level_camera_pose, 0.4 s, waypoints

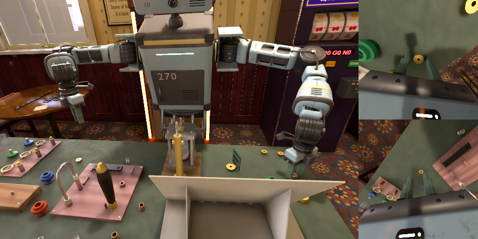R -466 384 758, 0 100 0, 78 0 -63, 26. L 426 564 566, 0 100 0, 92 0 39, 42. Base. Camera 1346, -2 47 88, 100 5 0
R383596440500600500578500437026 L607641391500600500592500539042 B500500500

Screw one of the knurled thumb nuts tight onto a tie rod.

L607642391499600499592501539002
